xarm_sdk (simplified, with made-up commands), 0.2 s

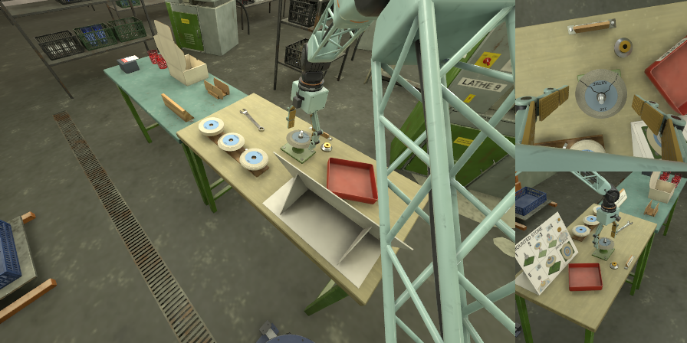R 685 647 97, 1 -1 -100, -29 -96 1, 154. Camera 34 265 724, 45 45 -77, 71 -70 0
arm.set_servo_cartesian([685.0, 647.5, 97.1, 179.4, -0.5, -16.6])
arm.set_gripper_position(743)

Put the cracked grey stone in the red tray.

arm.set_servo_cartesian([685.6, 647.0, 87.1, 179.9, -0.4, -16.6])
